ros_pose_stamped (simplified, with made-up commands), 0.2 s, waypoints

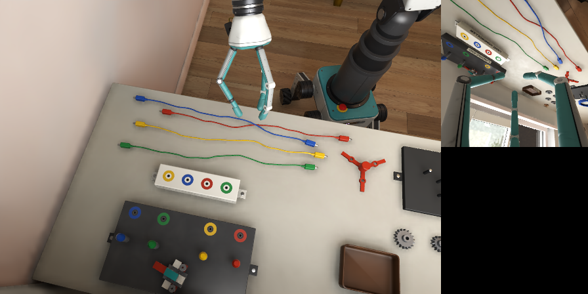R 374 -552 974, 62 4 -78, 7 99 10, 48, tips 0 -32 199, 25 15 198, -25 15 198. Base. Camera 690 -656 1556, -38 3 -93, 11 99 -1
pose: {position: {x: 0.3743, y: -0.5520, z: 0.9738}, orientation: {x: 0.052, y: 0.942, z: 0.038, w: 0.329}}
gripper: {position: 0.0480}
thumb: {thumb_x: 0.0000, thumb_y: -0.0322, thumb_z: 0.1986}
index: {index_x: 0.0254, index_y: 0.0150, index_z: 0.1984}
middle: {middle_x: -0.0255, middle_y: 0.0150, middle_z: 0.1984}
base: {forward: 0.0000, left: 0.0000, turn_left: 0.000}

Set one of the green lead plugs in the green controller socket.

pose: {position: {x: 0.3695, y: -0.6158, z: 0.9570}, orientation: {x: 0.062, y: 0.926, z: -0.072, w: 0.365}}
gripper: {position: 0.0594}
thumb: {thumb_x: 0.0000, thumb_y: -0.0361, thumb_z: 0.2001}
index: {index_x: 0.0310, index_y: 0.0185, index_z: 0.1999}
middle: {middle_x: -0.0310, middle_y: 0.0186, middle_z: 0.1999}
base: {forward: 0.0000, left: 0.0002, turn_left: 0.000}
